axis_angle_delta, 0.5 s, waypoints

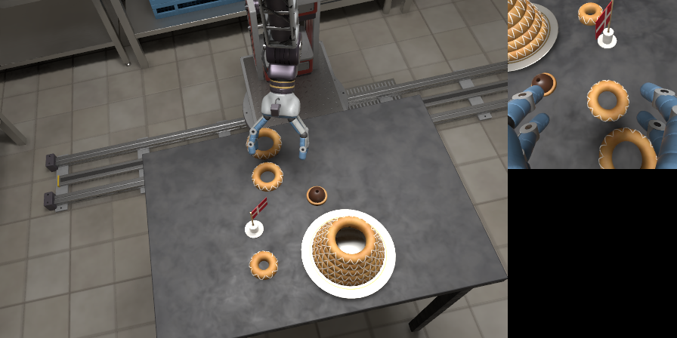R 628 -172 102, 60 -22 -77, -35 -94 -1, 109, tips 19 -62 146, 18 62 146, -18 62 146, -18 -62 146. Camera 1222 -245 1075, -49 0 -87, 18 98 -10

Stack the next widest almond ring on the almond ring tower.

position: -7.7 -3.2 -4.5; rotation: -0.03 0.02 -1.00 7.6; gripper: 10.9; thumb: 0.0 0.0 0.0; index: 0.0 0.0 0.0; middle: 0.0 0.0 0.0; ring: 0.0 0.0 0.0
